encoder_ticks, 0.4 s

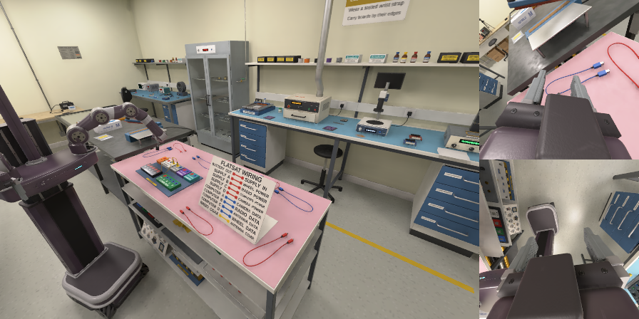R joints 19 -7 19 123 0 45 -19, 310 -273 298, 0 0 -100, 0 -100 0, 94. L joints 58 59 16 76 101 -69 -68, 130 692 162, -77 50 -39, 63 54 -56, 51. Torso joints 820. Base. Camera 1346 -494 773, -33 82 -47, 93 36 -3
2263,1972,2260,3452,2048,2557,1833,94,2710,2723,2228,2915,3192,1258,1276,51,820,0,0,2048

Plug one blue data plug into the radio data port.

2263,1971,2260,3453,2048,2557,1833,94,2757,2665,2276,3036,2884,1328,1094,51,820,0,0,2048
